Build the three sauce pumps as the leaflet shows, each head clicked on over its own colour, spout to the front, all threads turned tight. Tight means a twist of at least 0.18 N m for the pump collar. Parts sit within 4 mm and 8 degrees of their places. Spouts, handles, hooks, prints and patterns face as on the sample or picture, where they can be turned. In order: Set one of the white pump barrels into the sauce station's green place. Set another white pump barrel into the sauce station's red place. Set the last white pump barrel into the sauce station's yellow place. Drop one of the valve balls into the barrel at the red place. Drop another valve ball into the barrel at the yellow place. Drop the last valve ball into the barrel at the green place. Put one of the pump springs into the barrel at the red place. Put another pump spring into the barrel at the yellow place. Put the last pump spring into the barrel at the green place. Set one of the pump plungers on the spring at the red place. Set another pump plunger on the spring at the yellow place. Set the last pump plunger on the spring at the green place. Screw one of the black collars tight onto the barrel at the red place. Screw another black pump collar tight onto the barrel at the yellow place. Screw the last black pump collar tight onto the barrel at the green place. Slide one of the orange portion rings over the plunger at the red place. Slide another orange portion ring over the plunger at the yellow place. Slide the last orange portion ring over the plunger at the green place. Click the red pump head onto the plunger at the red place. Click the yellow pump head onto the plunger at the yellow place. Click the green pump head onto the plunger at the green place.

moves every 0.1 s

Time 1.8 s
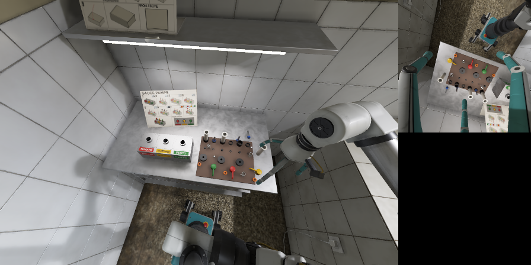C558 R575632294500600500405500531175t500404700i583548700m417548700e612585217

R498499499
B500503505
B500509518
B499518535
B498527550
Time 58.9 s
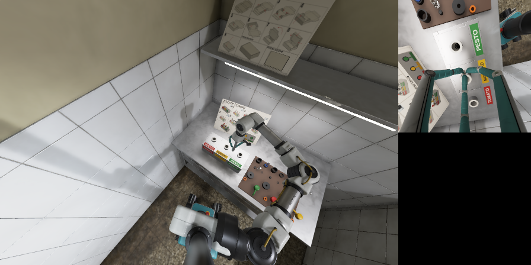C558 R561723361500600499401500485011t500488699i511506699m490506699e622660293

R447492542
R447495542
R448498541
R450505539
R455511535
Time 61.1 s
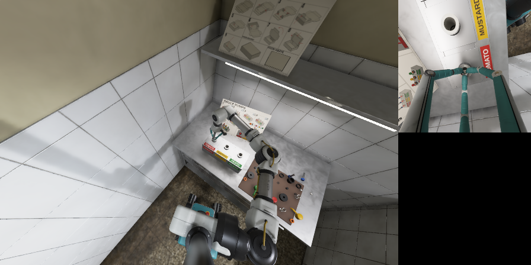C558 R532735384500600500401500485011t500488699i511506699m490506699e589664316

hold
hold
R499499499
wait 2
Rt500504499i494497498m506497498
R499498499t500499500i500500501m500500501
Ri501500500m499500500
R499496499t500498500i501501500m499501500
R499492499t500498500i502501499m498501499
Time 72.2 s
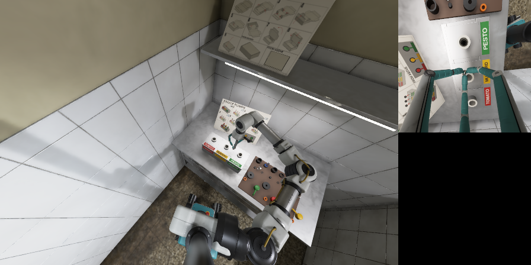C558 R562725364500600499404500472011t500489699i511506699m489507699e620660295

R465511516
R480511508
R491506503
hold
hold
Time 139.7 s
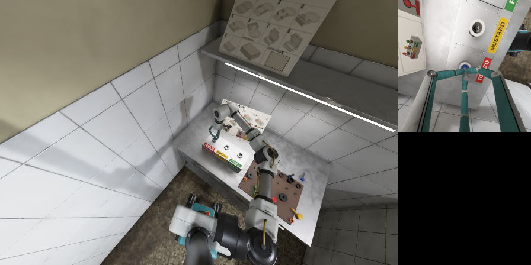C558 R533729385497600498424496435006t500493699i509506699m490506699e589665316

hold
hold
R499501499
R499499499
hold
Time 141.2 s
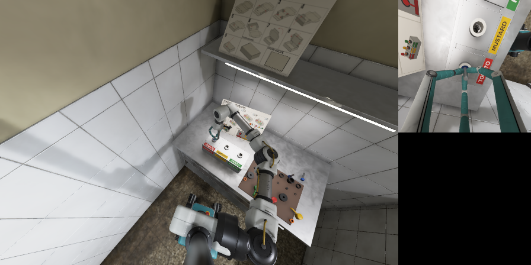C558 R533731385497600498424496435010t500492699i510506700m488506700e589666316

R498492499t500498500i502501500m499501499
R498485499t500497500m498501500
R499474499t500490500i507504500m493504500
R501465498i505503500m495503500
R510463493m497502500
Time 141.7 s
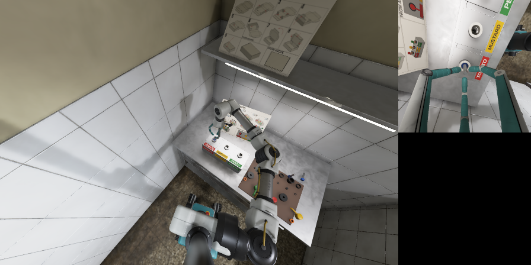C558 R533721384497600498424497435025t500482699i516510700m483510700e589662316

R523467488
R539476481
R551483475
R558490472
R560495471500500499500
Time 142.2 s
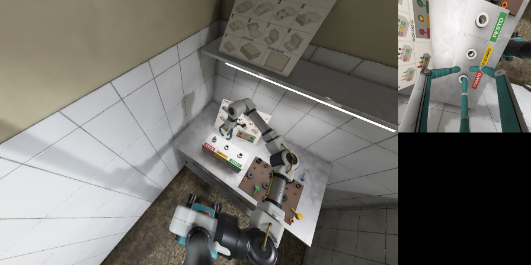C558 R553712375497600498424497435026t500481699i517510700m483510700e605658308

R560499471
R559501471
R559503471
R559505471
R560506471
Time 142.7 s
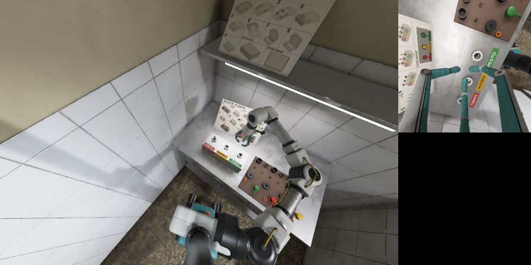C558 R580714363498600499424497435026t500481699i517510700m483510700e624660291

R560507471
R559507471500500499500
R559508471
R559509471
R559510471
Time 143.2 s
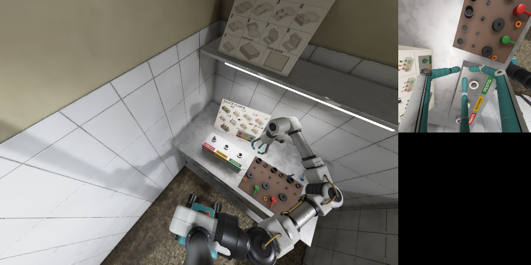C558 R607718351498600499424498435026t500481699i517510700m483510700e637661271

R558511472500500499500
R558512472
R558512472
R559513471
R559514471
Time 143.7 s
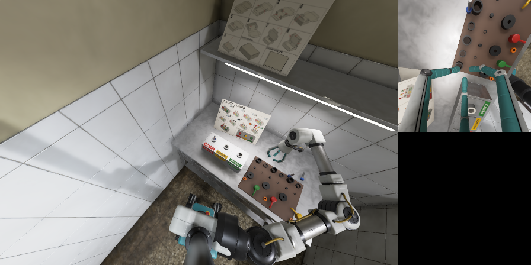C558 R634724339499600499424498435026t500481699i517510700m483510700e643662254

R558515471501500499500
R557515472
R557517472
R557518473
R556521473
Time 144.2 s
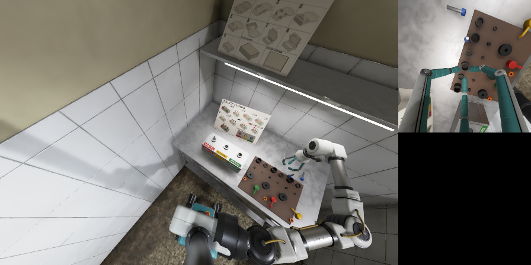C558 R661733327499600499424499435026t500481699i517510700m483510700e646663240

R553523474e501501485
R548524476
R535523482
R521519489
R509512494
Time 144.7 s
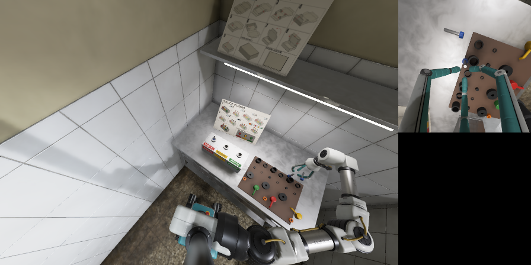C558 R678743320499600500424499435026t500481699i517510700m483510700e646665236

R503505498
hold
hold
hold
R498498499
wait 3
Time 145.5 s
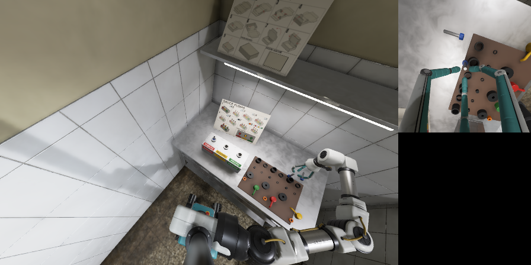C558 R678744319499600500424499435026t500481699i517510700m483510700e646665236

R498507499
R498516499500500499500
R498527499
R498533499
R498530499
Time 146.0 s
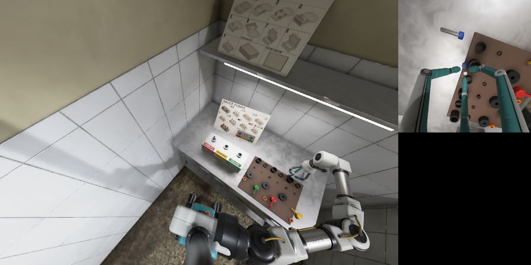C558 R678755319500600499424500435026t500481699i517510700m483510700e646668237

R499523499501500500500
R499512499
hold
hold
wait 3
Rt500505500i495497500m505497500
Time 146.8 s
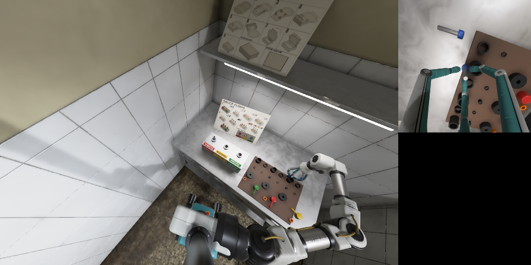C558 R679759319500600500424500435026t500481699i517510700m483510700e645670237

hold
Rt500505500i495497500m505497500
Rt500505500i495497500m505497500
Rt500505500i495497500m505497500
Rt500505500i495497500m505497500
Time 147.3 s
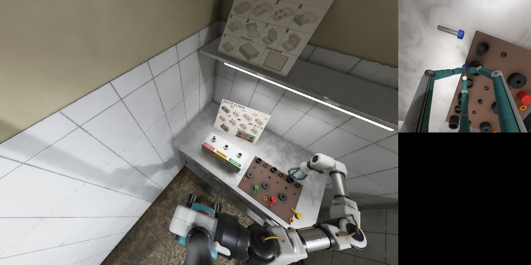C558 R679759319500600500424500435010t500489699i510506700m489506700e645670237

Rt500501500i498499499m502499499
Rt500505498i491495496m508496496
Rt500510496i485491493m515492493
Rt500514494i481489491m519489491
R498495499t500513495m518490492
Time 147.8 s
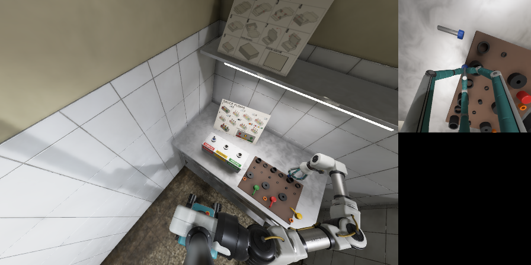C558 R679759319500600500424500435007t500491699i508505700m491505699e645670237

R498488499
R495478501
R490468503
R479462507
R465461512
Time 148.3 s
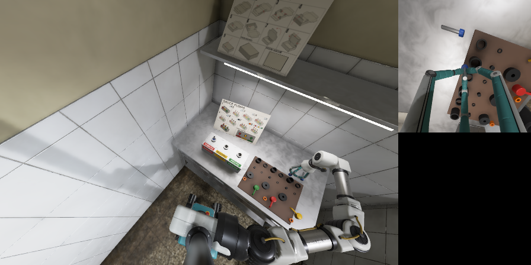C558 R675750320500600500424500435006t500491699i508505700m491505699e646667236

R452464518
R444468522
R441471524
R440474524e498497520
R439476524e498495523
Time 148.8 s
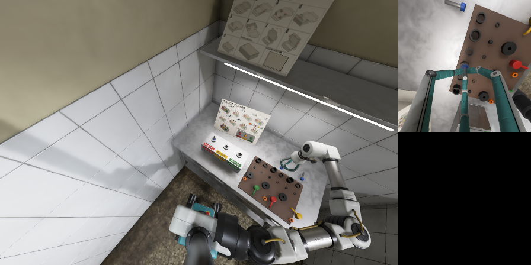C558 R652736330500600500424501435006t500491699i508505700m491505699e645665240

R438479523
R438480524
R438481524i481491492m518489492
R438483524
R437484524
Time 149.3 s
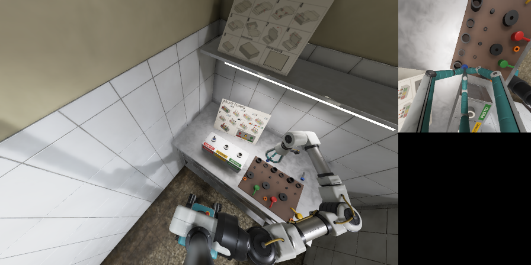C558 R625727340500600500424500435006t500491699i508505700m491505699e643662254

R437484524
R437485524
R437486525
R437487525
R436489525
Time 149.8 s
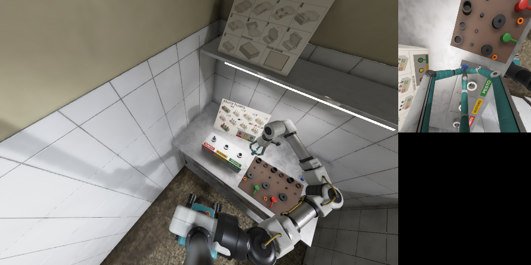C558 R598721351500600500424500435006t500491699i508505700m491505699e636662273

R436490524
R436492524
R436493524
R438496524
R440499523
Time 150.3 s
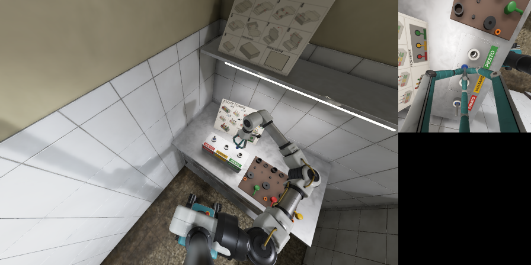C558 R570718362500600500424500435006t500491699i508505700m491505699e622662292

R449504519m518490493
R463509514
R479510508
R491506503t500511496m519490492
hold
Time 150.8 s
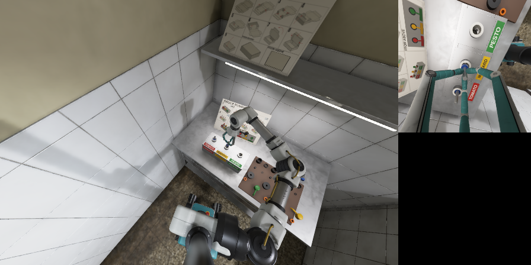C558 R556721368500600500424500435006t500491699i508505700m491505700e613663301

hold
hold
R498499499
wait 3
R499500498500500501500
R499502497499500501500
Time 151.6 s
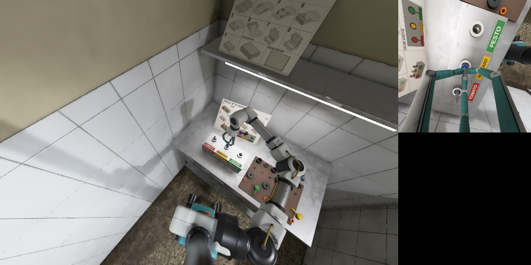C558 R556722368500600500424500435006t500491699i508505700m491505699e613664301

R499505498
R498507499
R498509499
R498510499
R499511499
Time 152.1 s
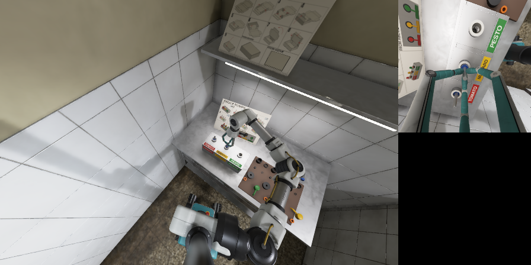C558 R556725367499600499424499435006t500491699i508505700m491505699e613666301

R499513499
R499515499
R499514499500500500500
R499509500
hold
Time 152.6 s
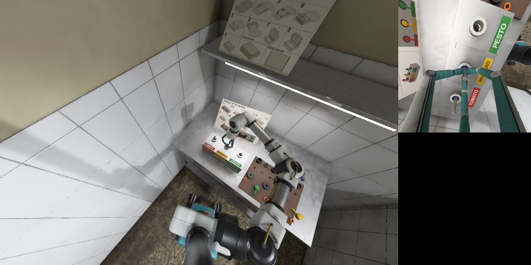C558 R556730368499600499424499435006t500492699i508505699m491505699e613668301

R499501499
R499499499
R499498499
hold
hold
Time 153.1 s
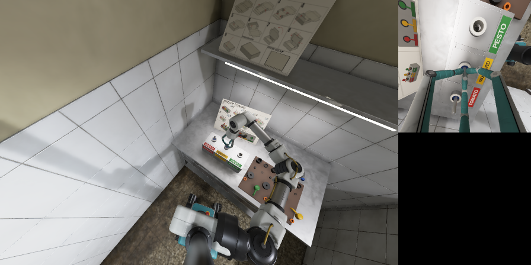C558 R556730367499600499424498435006t500491699i508505699m491505699e613668300

hold
hold
hold
hold
R498498499t500506498i491495496m510495496
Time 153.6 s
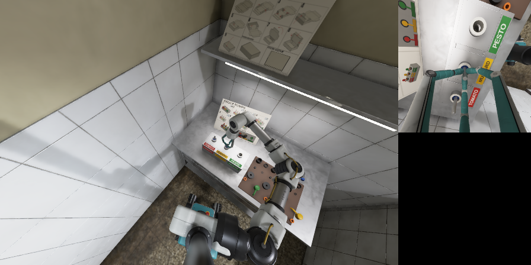C558 R556730367499600499424498435006t500491699i508505699m491505699e613668300

Rt500499500i500500501m500500501
R498497499i501500500m499500500
R498496500t500499500i501501500m499501500
R498492500t500498500i501501499m498501499
R499486499t500497500i502501500
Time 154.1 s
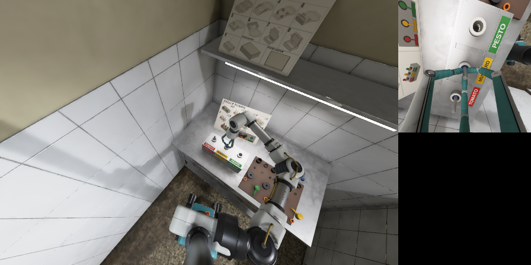C558 R556729367499600499424498435011t500489699i510507700m489507700e613667301

R499474499t500493500i506503500m495503500
R501465498500498500500
R510462496500494500500m497502500
R523466491500489500500
R539473486500485500500t500499501
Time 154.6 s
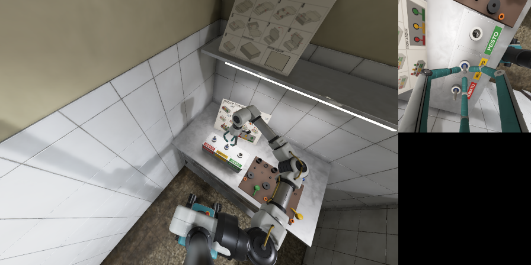C558 R559716366499600499428499430024t500482699i516510700m484509700e616661299

R552480482500482500500
R559486479500480500500
R561491478500479500500
R562494478500479499500
R561497479500480499500e528495459
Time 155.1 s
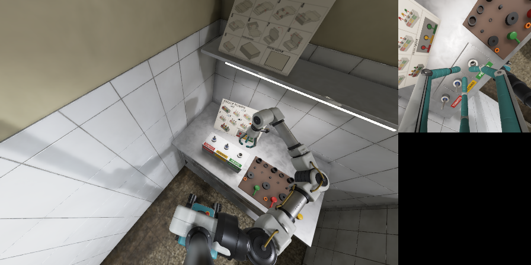C558 R585710358498600499452499412024t500481700i516510700m484509699e629658284

R561499479500480499500
R561500479500480500500
R562501478501479500500
R562502478501479499500
R562503478501479499500
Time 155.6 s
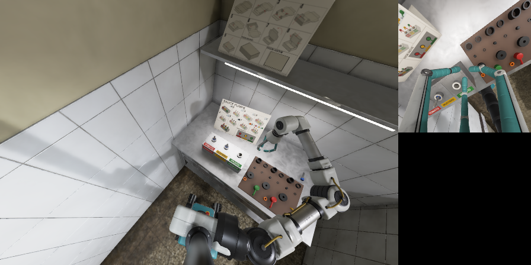C558 R613711349499600500482500402024t500481700i516510700m484509699e639658266

R561504479500479499500
R561505479500479499500
R561505479500479499500
R561506478500480499500
R561507478500480499500
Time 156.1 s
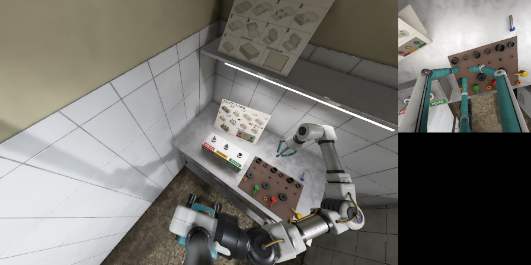C558 R641714341499600500514500401024t500481700i516510700m484509699e644658253

R561508479500479499500
R561509479500479499500
R560510479500479499500
R560511478500479499500
R560511479501479499500
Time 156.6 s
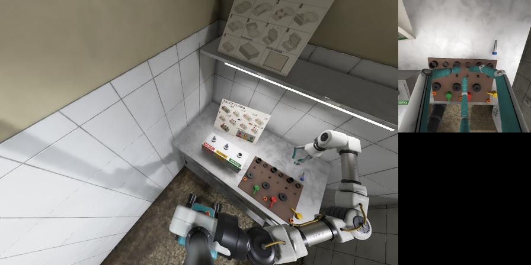C558 R669719332499600499544500410024t500481700i516510700m484509699e645658247

R560512479501479499500
R560514479501479499500
R558517479500480499500
R555519480500480499500
R549521482500481499500
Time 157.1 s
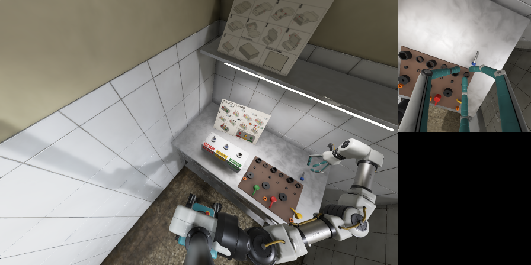C558 R696726323499600500570501428024t500481700i516510700m484509699e644659250

R536520487500485499500
R522518491500489498500
R509511495
hold
hold
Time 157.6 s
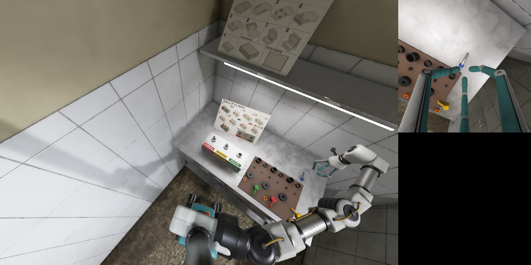C558 R707734320500600500580500440024t500481700i516510700m484509699e642661256

R497498499500500500500
hold
R497498499
hold
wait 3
R496498498
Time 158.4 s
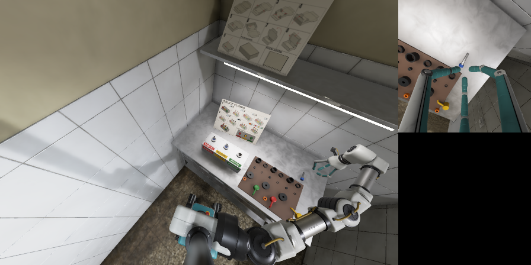C558 R707734320500600500580500440024t500481700i516510700m484509699e642661256

hold
hold
hold
hold
R497500499
R497506499e498507506
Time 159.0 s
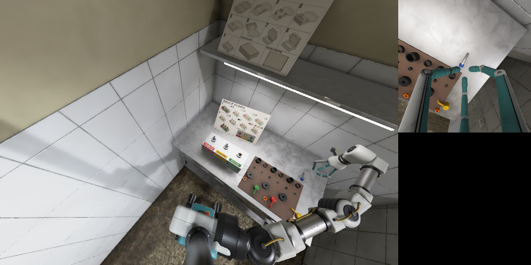C558 R707734320500600500580500440024t500481700i516510700m484509699e642661256

R497514499e498516505
R498523498e499525506
R498529499e499530506
R497532499e499532506
R497526499e500529505
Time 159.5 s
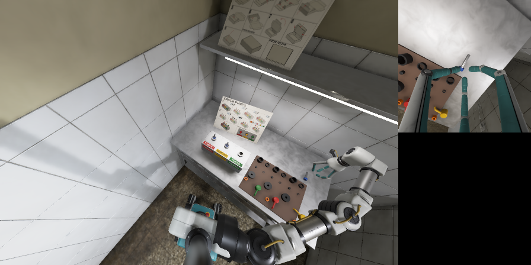C558 R706736317500600500580500440024t500481700i516510700m484509699e642660253

R497523499e500527505
R498520499e500525505
R498521499e501526505
R498521499e501527504
R498518498e502526502
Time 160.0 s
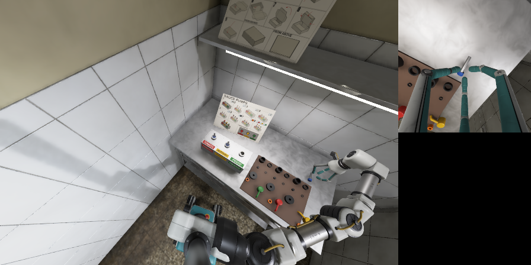C558 R705735313500600500580500440024t500481700i516510700m484509699e642661248

Re501518503
hold
hold
hold
R497499499
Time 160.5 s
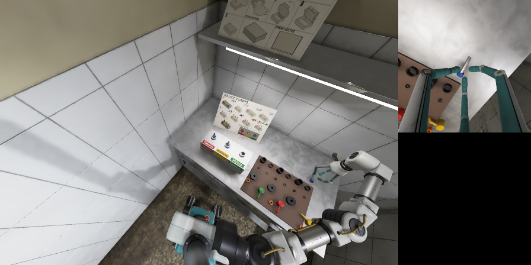C558 R704733311500600500580500440024t500481700i516510700m484509699e642661245

hold
hold
Rt500495501i504502501m496502501
Rt500475505i521512505m478512505
Rt500449505i545526505m455526505
Rt500442500i557533499m443533500
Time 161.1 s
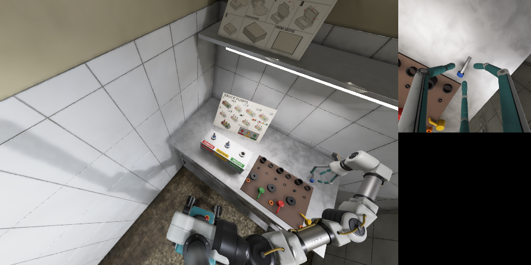C558 R704734311500600500580500440076t500454705i538522705m462522705e642661245

Rt500449494i546526494m455527494
Rm475514494
Rm491505497
hold
Rt500501500i499500500m501500500
Rt500507500i495497500m506497500
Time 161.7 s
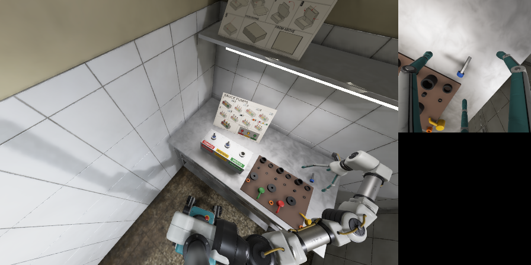C558 R704734311500600500580500440175t500405699i582548700m417548700e642661245

Rt500512500i490494500m510494500
Rt500512500i490494500m510494500
Rt500512500i490495500m510494500
Rt500512500i490495500m510494500
Rt500512500i490495500m510495500
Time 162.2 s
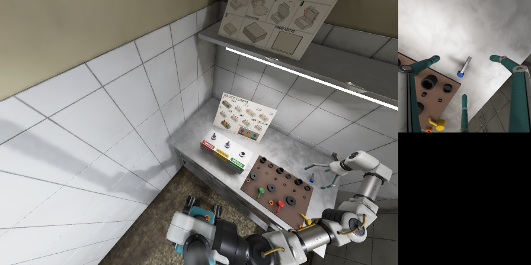C558 R704734311500600500580500440138t500425699i566538700m434538700e642661245

Rt500512500i491494500m510494500
Rt500512500i491494500m510494500
Rt500512500i490494500m510494500
Rt500512500i490495500m510494500
Rt500512500i490494500m510494500
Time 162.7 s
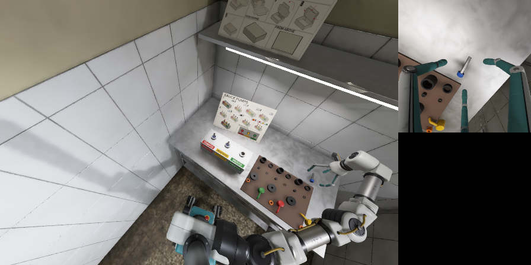C558 R704734311500600500580500440101t500445700i551530700m450529700e642661245

Rt500512500i490494500m510494500
Rt500512497i490494500m510494500
Rt500512486i490494497m510494494
Rt500512477i490494487m510494485
Rt500512473i490494478m510494475
